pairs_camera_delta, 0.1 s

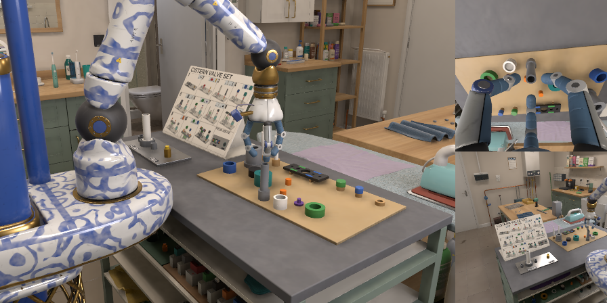R 96 4 1134, 1 94 33, -7 -33 94, 41, tips 0 -29 147, 25 14 147, -25 15 147. Base. Camera 503, 0 -95 -32

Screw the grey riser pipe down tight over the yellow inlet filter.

position x=+1 y=+27 z=+10 rotation rx=+0.0 ry=+0.0 rz=+0.1 thumb thumb_x=+0 thumb_y=+0 thumb_z=+0 index index_x=+0 index_y=+0 index_z=+0 middle middle_x=+0 middle_y=+0 middle_z=+0 | base forward=+0 left=+0 turn_left=+0.0
